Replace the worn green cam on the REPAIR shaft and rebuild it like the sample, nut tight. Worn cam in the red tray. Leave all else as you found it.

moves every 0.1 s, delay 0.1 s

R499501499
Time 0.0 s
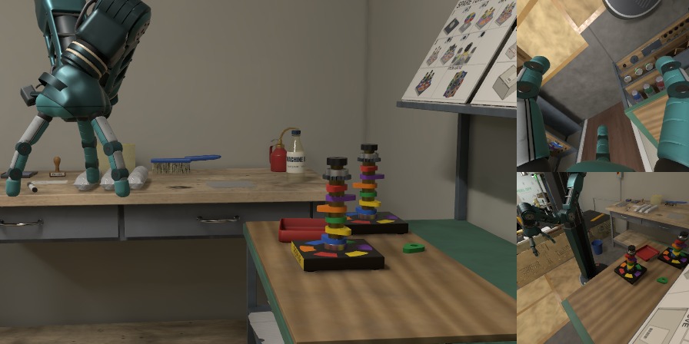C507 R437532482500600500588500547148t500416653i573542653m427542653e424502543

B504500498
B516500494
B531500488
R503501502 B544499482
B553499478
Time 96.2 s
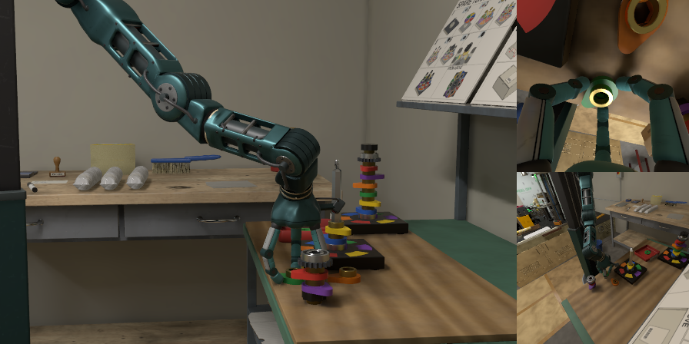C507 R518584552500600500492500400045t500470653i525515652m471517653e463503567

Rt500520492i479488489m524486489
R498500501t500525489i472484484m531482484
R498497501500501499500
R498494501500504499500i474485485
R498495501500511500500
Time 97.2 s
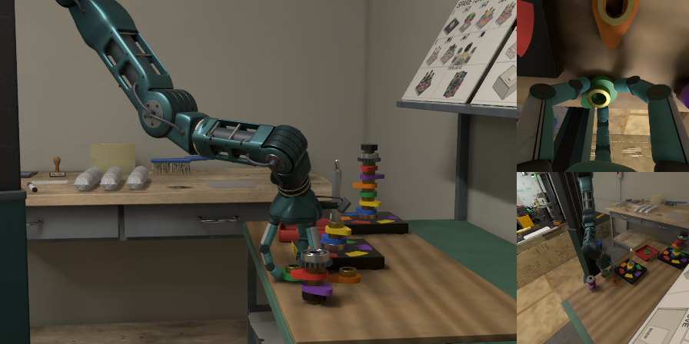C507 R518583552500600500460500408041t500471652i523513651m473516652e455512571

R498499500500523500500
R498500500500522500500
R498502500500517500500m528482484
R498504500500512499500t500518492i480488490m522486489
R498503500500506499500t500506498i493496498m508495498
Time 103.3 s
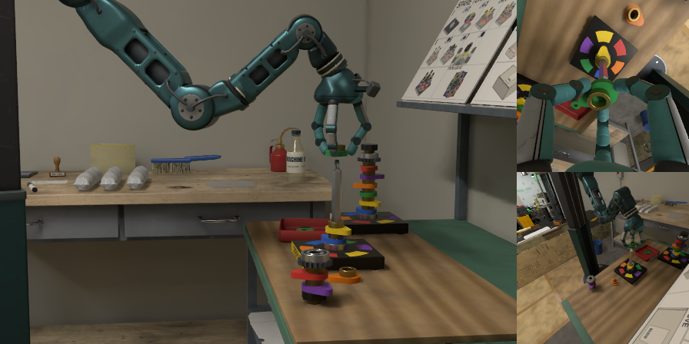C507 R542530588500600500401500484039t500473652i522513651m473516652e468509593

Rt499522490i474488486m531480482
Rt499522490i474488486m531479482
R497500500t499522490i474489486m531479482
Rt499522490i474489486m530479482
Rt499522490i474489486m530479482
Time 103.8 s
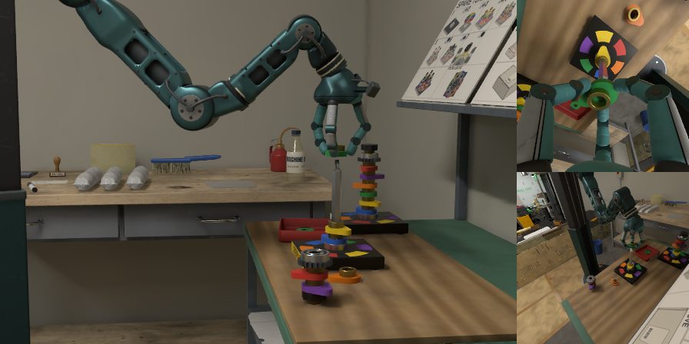C507 R541530588500600500401500484039t500473652i522513651m473516652e468509593

Rt499522490i475489486m530479482
Rt499522490i475489487m530479482
Rt499522490i475489487m530479482
R499501497t499522490i475489487m530479482
R499503496t499522490i475489487m530479482
R499504496501501500500t499522490i475490487m530479482
R498504497t499522490i475490487m530479482
R498504499t499522490i475490487m530479482
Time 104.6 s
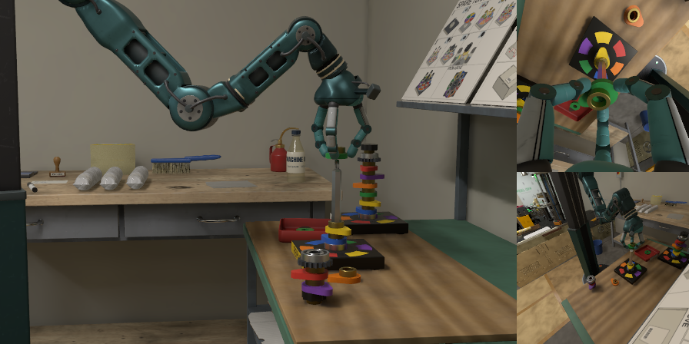C507 R542531587500600500401500484039t500473652i522513651m473516652e467509592

R499505500t499522490i475490487m530479482
R499505500t499522490i475490487m530479482
R498505500t499522490i475490488m530479482
R498505500t499522490i475490488m530479482
R498505500t499522490i475490488m530479482
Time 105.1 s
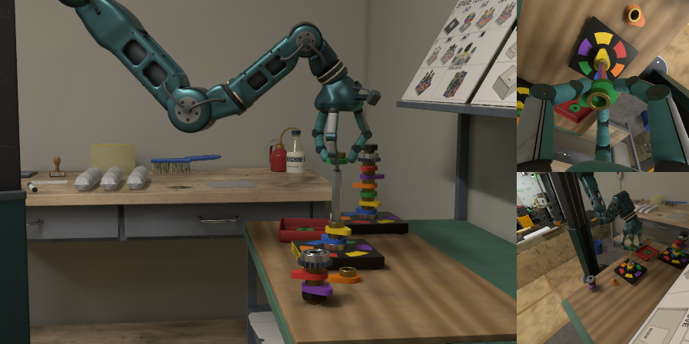C507 R542534587500600500401500484039t500473652i522513651m473516652e466510592

R499505501t499522490i475490488m530479482
R499504501t499522490i475491488m530478482
R498504501t499522490i475491488m530478482
R498505500t499522490i476491488m530478482
R499505500t499522490i476491488m530478482
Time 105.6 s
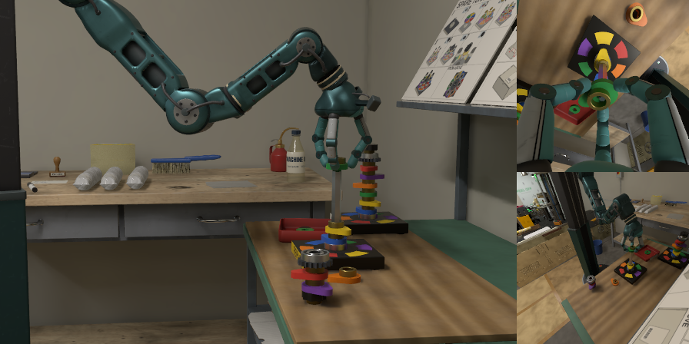C507 R542536587500600500401500484039t500473652i522513651m473516652e466511593

R499504499t499522490i476491488m530478482
R498503499t499522490i476491488m530478482
Rt499522490i476491488m530478482
Rt499522490i476491488m530478481
Rt499522490i476492488m530478481
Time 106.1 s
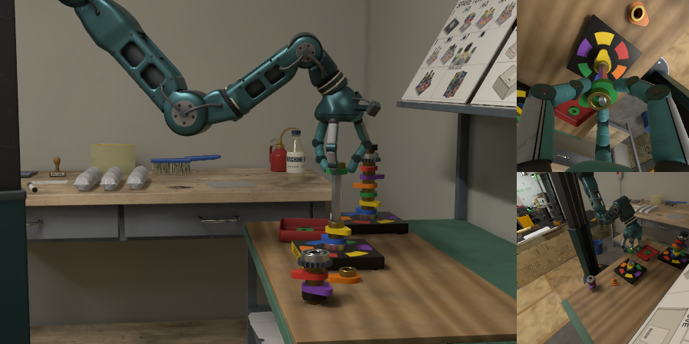C507 R542539587500600500401500484039t500473652i522513651m473516652e465511593

R498501500t499522490i476492488m530478481
R498512500t499522490i476492488m530478482
R498525500t499522490i476492488m529478482
R498533499t499522490i476492489m530478482
R499534499t499522490i476492489m530478482
R498529500t499522490i476492489m530478482
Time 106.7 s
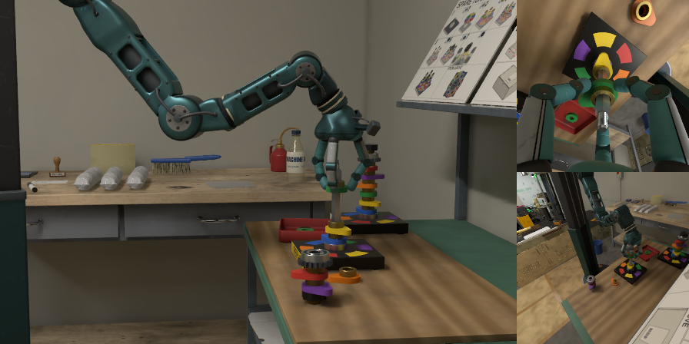C507 R542550587499600500401499484039t500473652i522513651m473516652e462514593

R498522500t499517493i482493492m523483488
R498512500t500506498i494498498m508494497
Rt500499500i501500500m499500500
Rt500499500
Rt500498500i501501500m499501500
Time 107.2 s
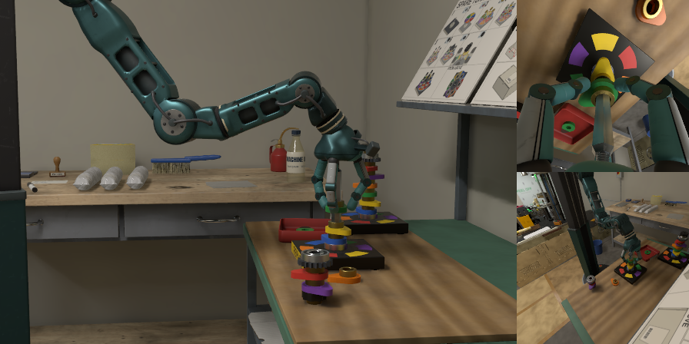C507 R542558587500600500401500484043t500471652i523514652m471517652e459516594

Rt500498500i501501500m499501500
Rt500497500i505503500
Rt500497500m499500500
Ri504502500
hold
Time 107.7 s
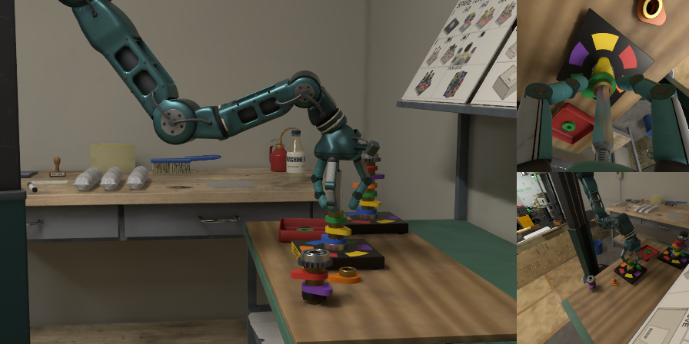C507 R542557587500600500401500484049t500467652i528516652m470517652e459516594

Rt500499500
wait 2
R499486499t500499500i502501500
R499469499t500498500i503502500m498501500
R498453499
R498444499t500498500
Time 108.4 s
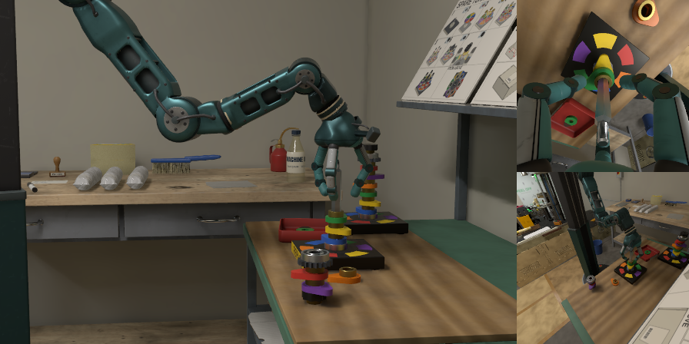C507 R542549587500600500401500484054t500465652i531518652m469518652e461515594

R499449495
R499463489
R500486473500502500500
R501506456500504500500
R501526449
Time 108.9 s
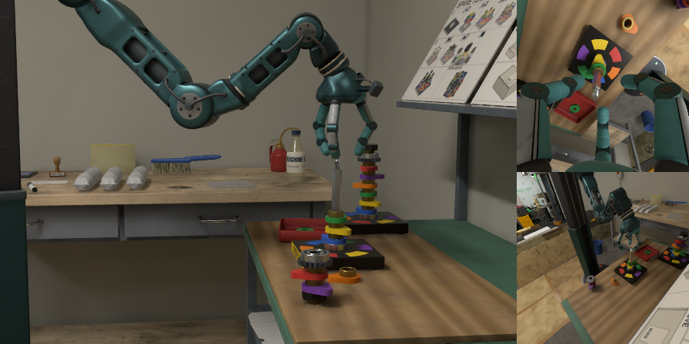C507 R542530579500600500401500486057t500463652i532518652m468518652e468508589

R501539451500502500500
R500549458
R500554466499499499500
R500559476499497499500
R499559484500496499500
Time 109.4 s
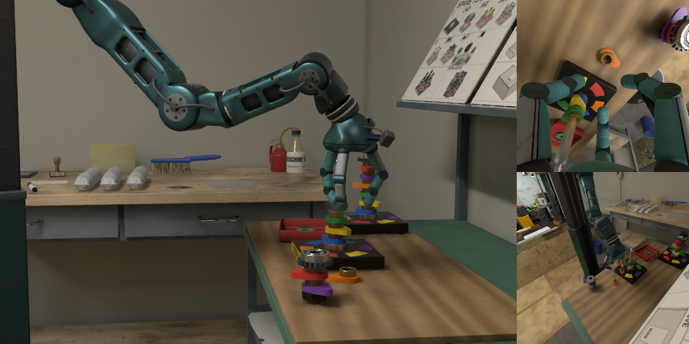C507 R543554556500600500401500488057t500463652i532518652m468518652e464508579

R498548492500496499500
R498533497499497499500
R498517499
hold
hold
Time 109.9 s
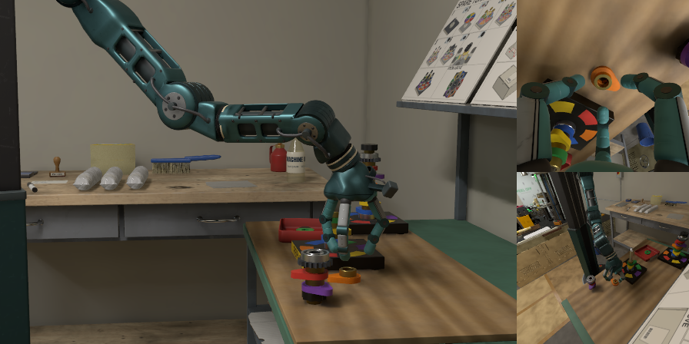C507 R543572553500600500402500483057t500463652i532518652m468518652e464507577

hold
R499515501500501500500
R500528501501503500500t500502500i498499500m502499500
R500528501t500503500i496498500m504498499
R498521501t500510497i487492496m514492495
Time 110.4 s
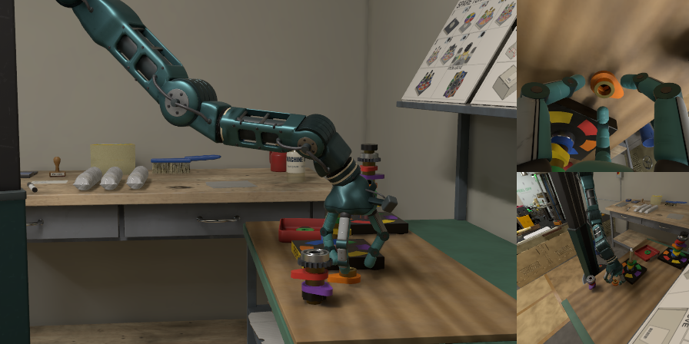C507 R544580553500600501401500485055t500464652i531518652m469518652e466506576

R497511501t500501500i499499500m502499500
Rm497502501
Rt500496502i503502502m496502502
Ri503501501
Rt500502500i500500501m501500501
Rt500505500i497498500m503498500
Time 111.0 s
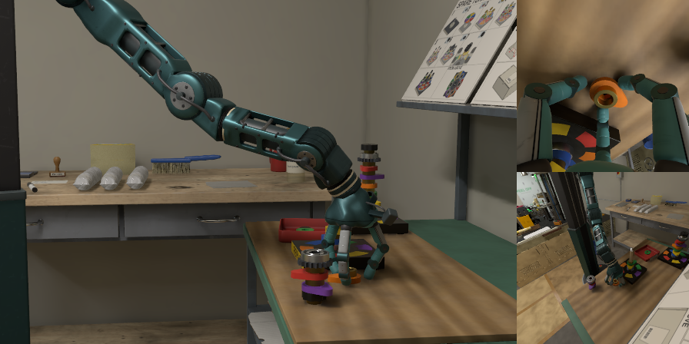C507 R544584553500600500401500485050t500466652i528516652m471517652e468503575

hold
Rt500504500i496498500m504498500
Rt500504500i501500500m500500501
Rt500504500m501500500
Rt500504500
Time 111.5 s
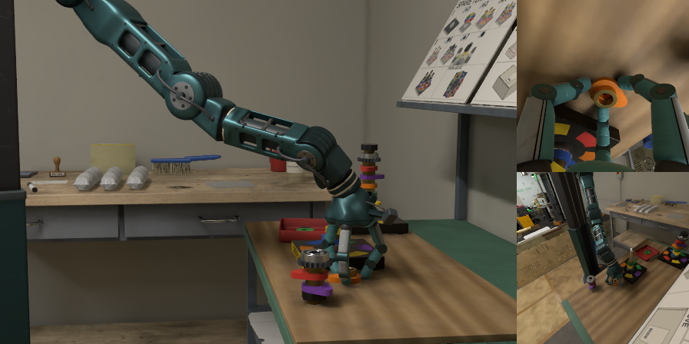C507 R544584553500600500401500485044t500473652i528516652m472516653e468503575

Rt500503499i495497499m506497498
Rt500511495i483490493m517490493
Rt500519491i473484487m527484487
R496499501t500521489i470483484m529484484
R497490501t500520490m528484485
R498478501500501500500
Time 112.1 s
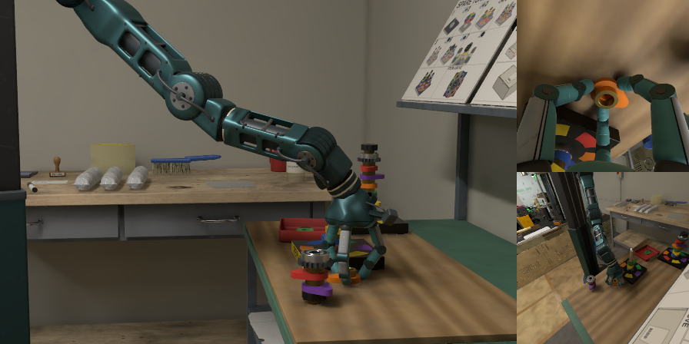C507 R544584553500600500401500485039t500477651i526515651m475515652e468503575

R499461501500503499500t500519491m528484485
R497449503500504500500
R497442505500504500500
R497441509500504500500
R498443515500503501500
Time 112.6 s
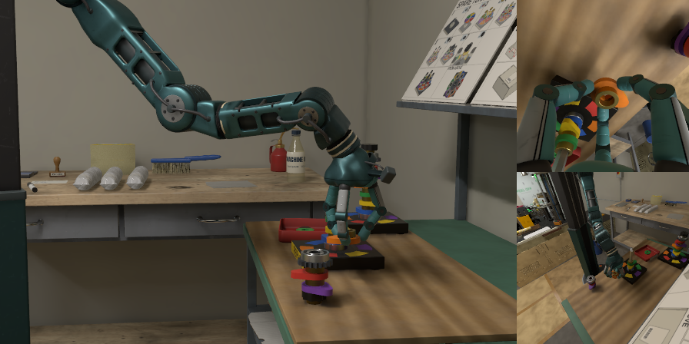C507 R544563554501600500400501490038t500477651i526515651m475515652e463509578

R498445520500502501500
R497448528
R496455536500499500500m529485485
R495466546500496500500m529485485
R495478551501495501500m529485485
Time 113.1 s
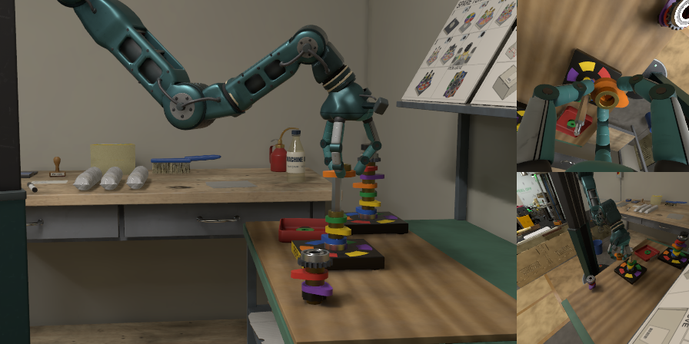C507 R543535567501600499400501493038t500477651i526515651m475515652e467508583

R495491546501495501500m529485485
R496500534500496500500m529485485
R497502518i470484484m529486485
Ri470484484m529486485
Ri470484484m529486485
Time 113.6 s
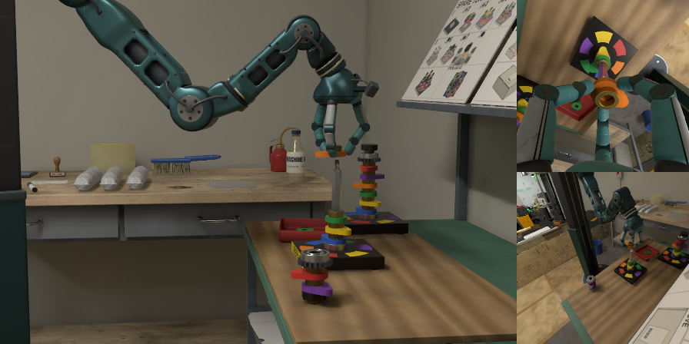C507 R541530588500600499401500486038t500477651i526515651m475515652e467509593

Ri470484484m529486485
Ri470484484m529486485
Ri470484484m529486485
R499501500i470484484m529486485
R500502500500501500500i470484484m529486485
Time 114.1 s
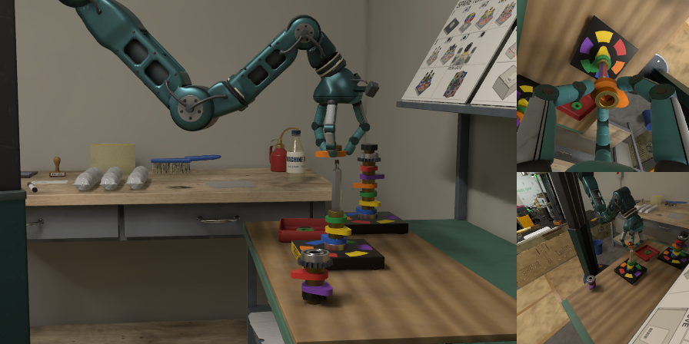C507 R541530588500600500401500486038t500477651i526515651m475515652e468509593

R501503500500502500500i470484484m529486485
R501504500i470484484m529486485
R500505500500501500500i470484484m530487485
R499505500i470484484m530487485
R498505500i470484484m530487485
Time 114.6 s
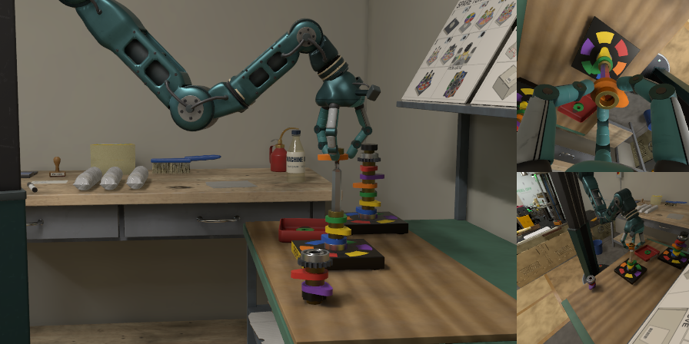C507 R543532588500600500401500488038t500477651i526515651m475515652e468509593

R498505500i470484484m530487485
R498505499i470484484m530487485
R498505499i470484484m530487485
R498505499i470485484m530487485
R498505500i470485484m530487485
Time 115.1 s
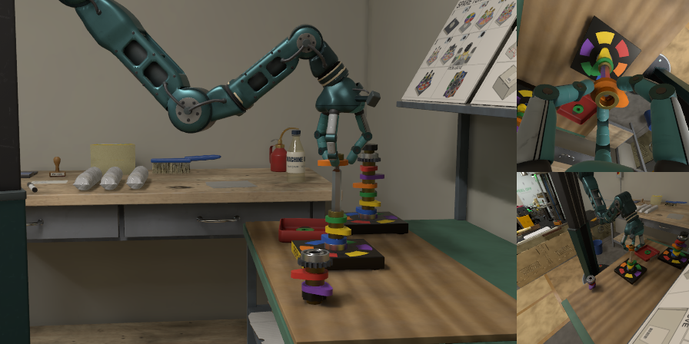C507 R543534588500600500401500488038t500477651i526515651m475515652e466510594

R498505500i470485484m530487485
R498505500i470485484m530487485
R498504499i470485484m530488485
R499504499i470485484m530488485
R499504499i470485484m530488485
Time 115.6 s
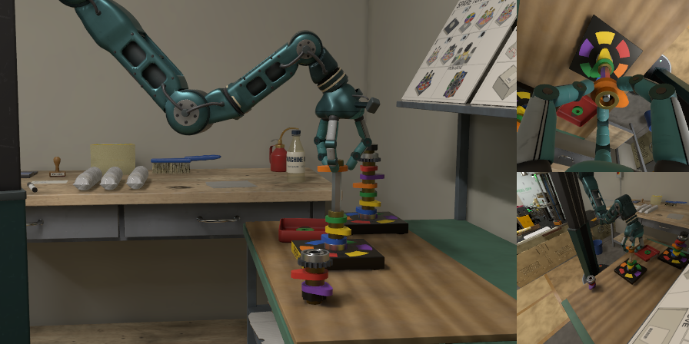C507 R542537588500600500401500488038t500477651i526515651m475515652e465511594

Rt500518492i470485484m530488485
Ri470485484m530488485
Ri469485484m530488485
Ri469485484m530488485
Ri469485483m531488484
Ri469485483m531488484
R499499499i469485483m531488484
Ri469485483m531488484
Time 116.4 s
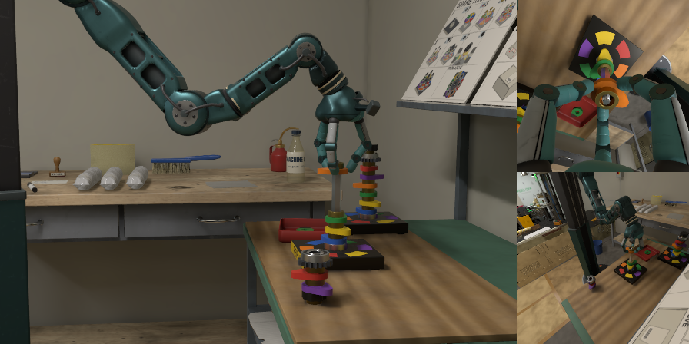C507 R542538588500600500401500488038t500477651i526515651m475515652e465511594

Ri469485483m531488484
Ri469485483m531488484
Ri469485483m531488484
R499502499i469485483m531488484
R499512499i469485483m531489485
R499525499i469485483m531489485
R499533499i469485483m531489485
R499535499i469485483m531489485
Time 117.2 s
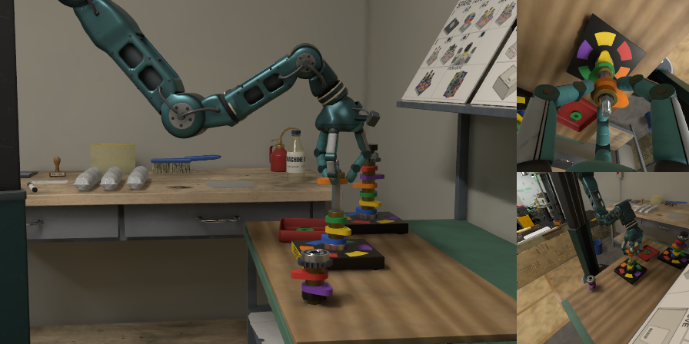C507 R542545588500600500401500488038t500477651i526515651m475515652e463513594

R499530499i469485483m531489485
R499523499t500513494i475488488m523490489
R499512500t500505498i491496497m509497497
Rt500499500i501500500m499500500
Rt500499500
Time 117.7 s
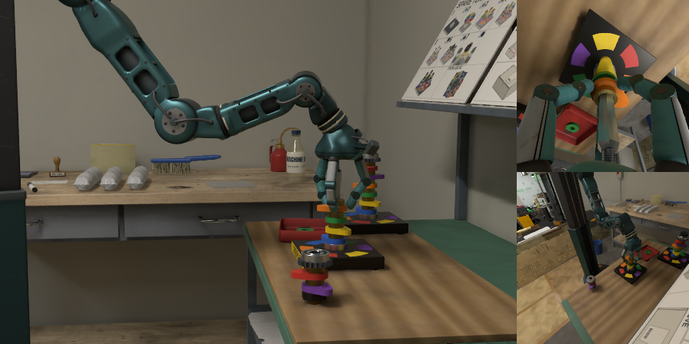C507 R543557588500600500401500488040t500477651i527516652m474515652e460516595

R499500499t500498500i501501500m499501500
Rt500498500i501501500m499501500
Rt500497500i502501500m498501500
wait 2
Rt500495501i499500500
Rt500494501
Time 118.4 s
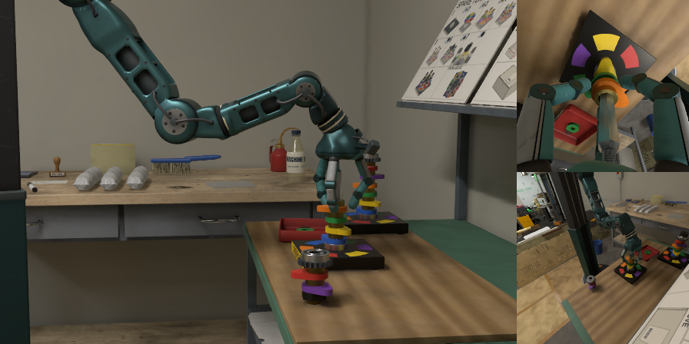C507 R543557588500600500401500488048t500472651i530517652m470517652e460516595

hold
R498500500
hold
Rt500499500
R498498500t500497500i502501500m498501500
R498486499
R499471499t500497500i503502500m498501500
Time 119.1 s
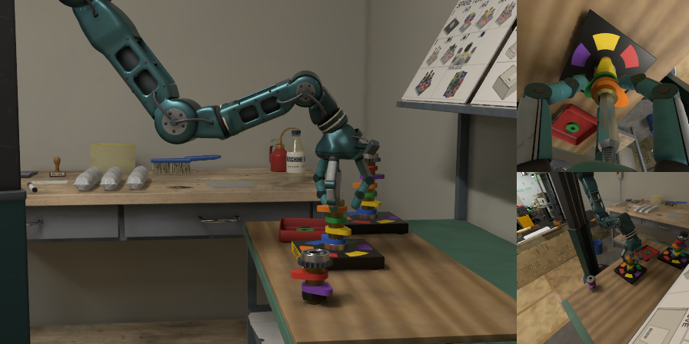C507 R543557588500600500401500488052t500466652i529517652m470517652e460516595

R499456499t500495500i505503500m496502500
R498447499t500497500i503502500m497502500
R498454497t500496500i504502500m496502500
R497469491
R493489475501501501500
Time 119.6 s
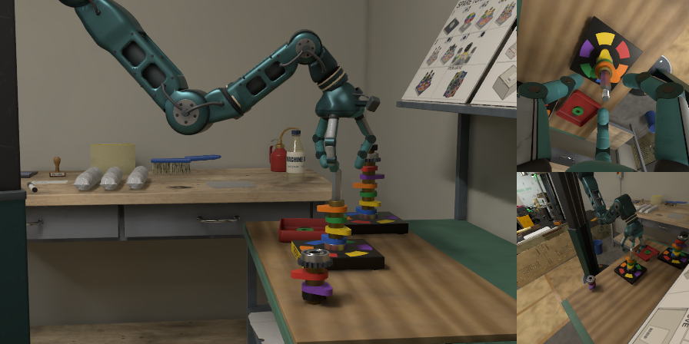C507 R542535588501600500401501488063t500460652i534520652m466520652e466510593

R488505459501503500500
R485516448500504500500
R484521443500503500500
R483523442500503500500
R484524442500503500500
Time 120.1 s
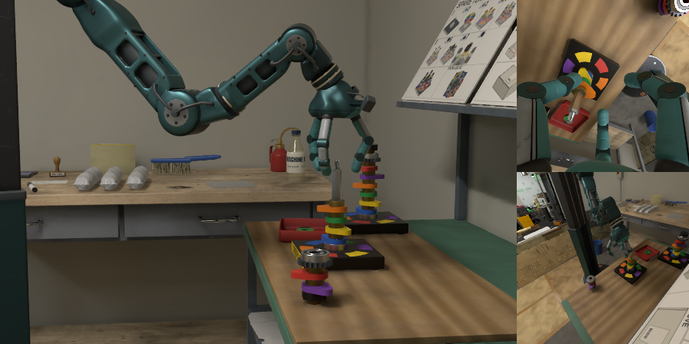C507 R537537566500600500400500493066t500459652i536521652m464521652e463511583

R484525443499503500500
R484525444499503500500
R484526444500502500500
R485526447500502499500
R488524457
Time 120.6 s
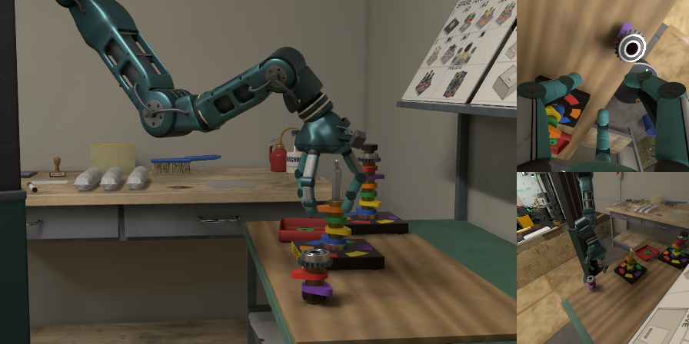C507 R528551535499600501400499498066t500459652i536521652m464521652e457510570

R491519470
R495510485
R497504496
hold
hold
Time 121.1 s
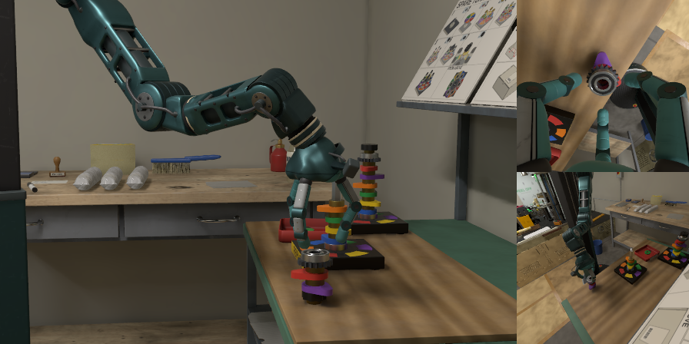C507 R524559521500600500400500499066t500459652i536521652m464521652e455508563

hold
hold
R500512500
R501524500500501500500
R500530501
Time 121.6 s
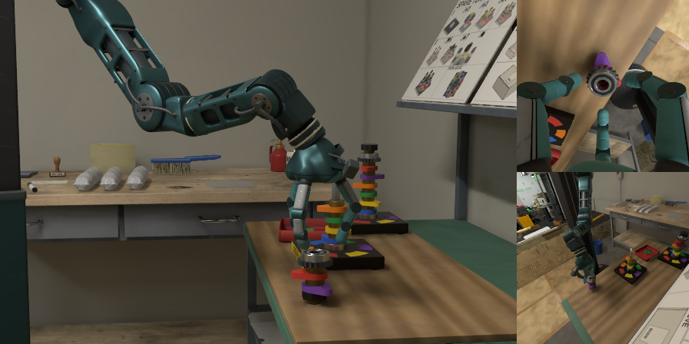C507 R525561521500600500400500499066t500459652i536521652m464521652e455508563

R499531500t500502500i498499500m502499500
R499528500t500505499i493496499m507496499
R499521500t500502500i499499500m501499500
R498517500t500501500i500500501m500500501
R498515500t500507499i491495498m509495498
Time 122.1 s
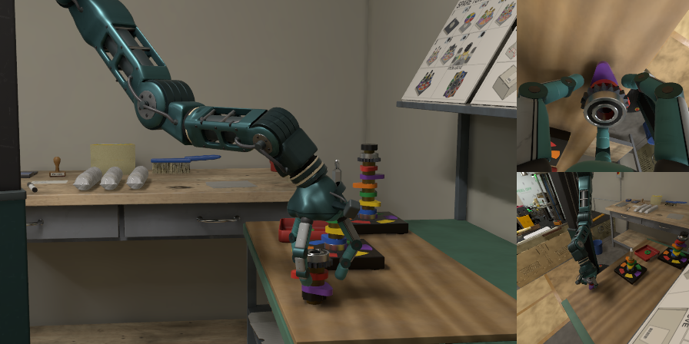C507 R525575521500600500400500500058t500462652i532519652m468518652e456507562

R498509500t500501500i499499500m502499500
Rt500505499i494496498m507496498
Rt500499501i502501501m497502501
Ri502501501
hold
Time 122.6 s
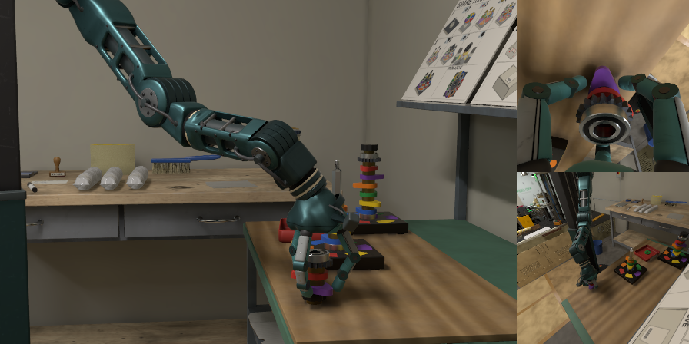C507 R525580521500600500400500500051t500466652i529517651m471517652e457506562

hold
hold
R498500501
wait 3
Rt500505500i496498500m504498500
hold
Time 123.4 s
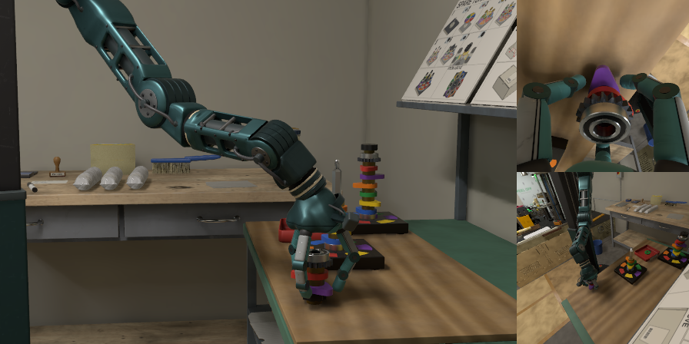C507 R525580521500600500400500500054t500465652i531518652m469518652e456506562

Rt500505500i496498500m504498500
Rt500505500i499500500m504498500
Rt500499500m504498500
Rt500499500m504498500
Rt500502500m501500500
Rt500512496i487492495m512493495
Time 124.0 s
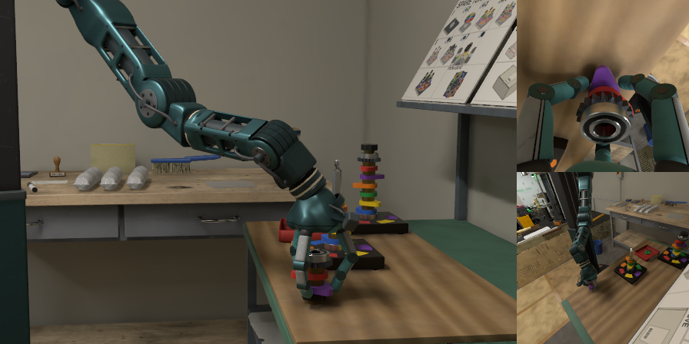C507 R525580521500600500400500500046t500469653i528516653m475515653e456506562

Rt500522491i475486488m523487487
Rt500527487i468481482m531482481
R499495500m529483482
R499487501500499500500m528484483
R501478507500496500500i468482482m527485484
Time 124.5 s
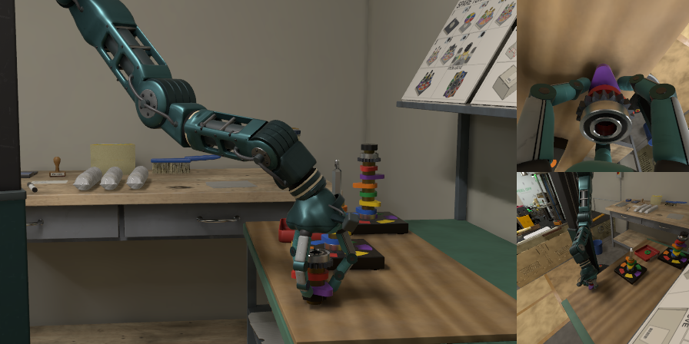C507 R525579522500600500400500500039t500473652i527516652m478512651e456506562

R503471518500491500500
R505465528500487500500
R506463534500485500500
R506464537500484500500
R507465537500483500500
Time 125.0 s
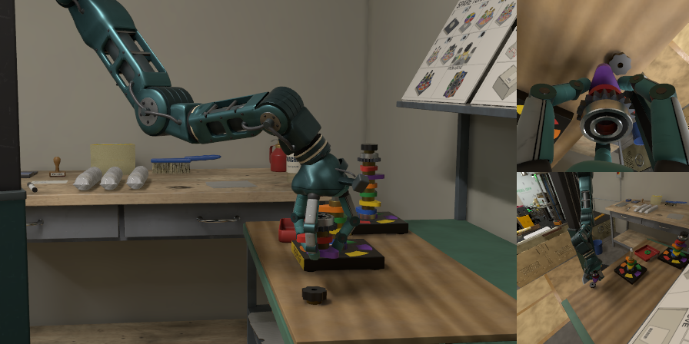C507 R528564532500600500402500482039t500473652i527516652m478512651e455510568

R507465537501482500500
R508465537501482500500
R508466538500482500500
R508467539500482500500i468481481m527486484
R508468539501482500500m527486484
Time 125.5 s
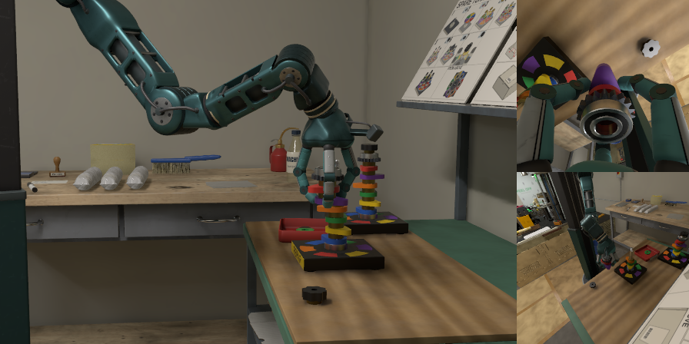C507 R533546553500600500413500450039t500473652i527516652m478512651e460510574

R508468540501482500500t500524489m527486485
R507470540500481500500m527486485
R508472541500481500500m527486485
R508477540501482500500m527486485
R506485537501484500500m527487484
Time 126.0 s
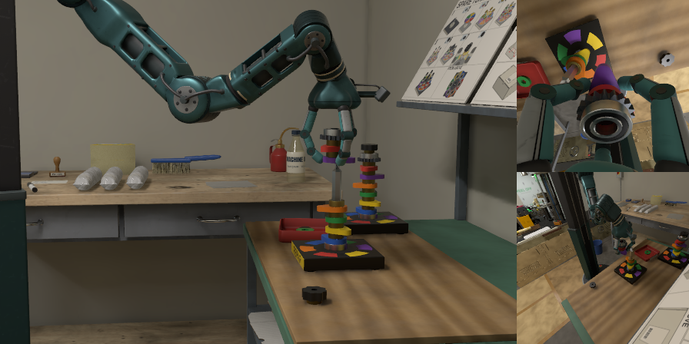C507 R538531575500600499436500423039t500473652i527516652m478512651e470504580

R504496528500488500500m527487485
R502507517500492500500m527487485
R500510508501495500500m527487485
R498505502m527487485
Rm527487485
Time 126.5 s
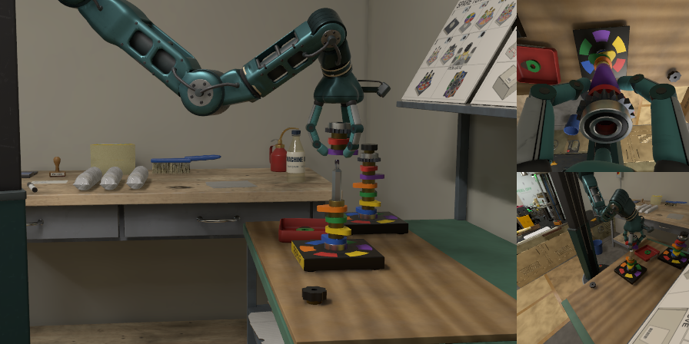C507 R542530588499600500453500412039t500473652i527516652m478512651e474501586

R497498499500500499500m527487485
Rm527487485
Rm527487485
Rm528488485
Rm528488485
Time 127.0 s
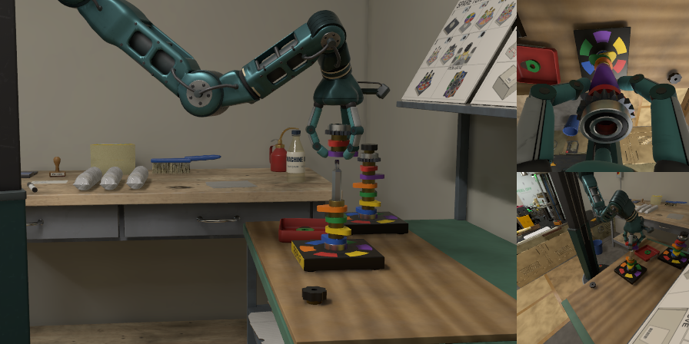C507 R542531588500600500454500411039t500473652i527516652m478512651e473502586

R497498498m528488485
Rm528488485
Rm528488485
Ri467481481m528488485
Rm528488485
Rm528488485
R497500501m528488485
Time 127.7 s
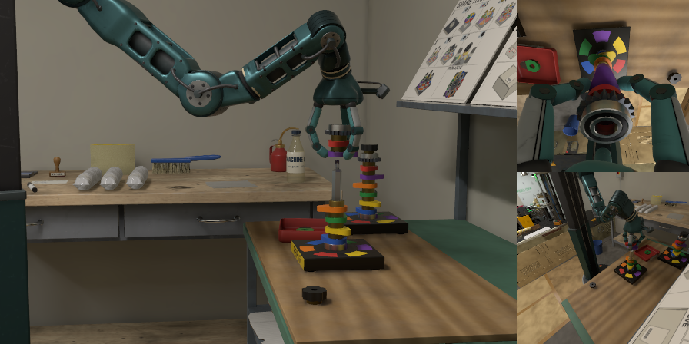C507 R541531588500600500453500411039t500473652i527516652m478512651e473502586

R496502502500499500500m528489485
R496503502i467481480m528489485
R497504501m528489485
R497504500t501524489m528489485
R497504499t501524489m528489485
